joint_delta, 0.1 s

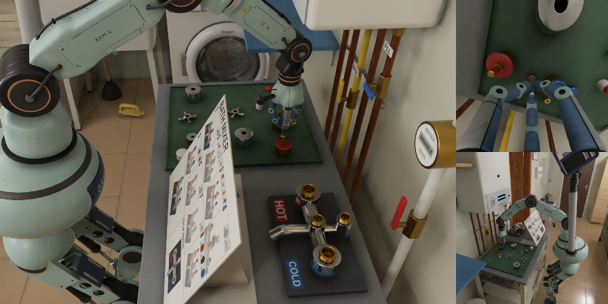R joints -15 49 74 -3 50 -67, 569 164 60, -1 0 -100, 10 99 0, 3, tips 0 -10 146, 8 5 147, -8 4 147. Torso joints 269. Base. Camera 349 -807 827, 4 75 -66, 100 -6 0

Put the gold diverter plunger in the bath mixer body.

R501472523500505498497t500506497i492495495m509496495 B500500500
